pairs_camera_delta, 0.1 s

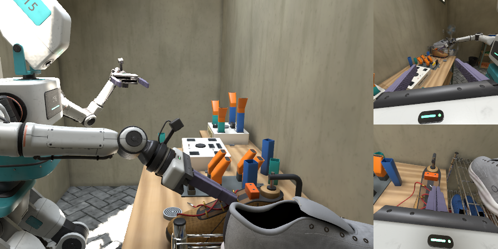R 99 170 631, 85 51 15, 5 22 -97, 1. L -258 -193 1331, 48 34 -80, -86 4 -50, 128. Base. Camera 431, 1 -98 -22

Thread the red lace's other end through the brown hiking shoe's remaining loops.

R: position x=+1 y=+1 z=+0 rotation rx=+0.0 ry=+1.1 rz=-4.9 grip=-1 | L: position x=+0 y=+0 z=+0 | base forward=+0 left=+0 turn_left=+0.0
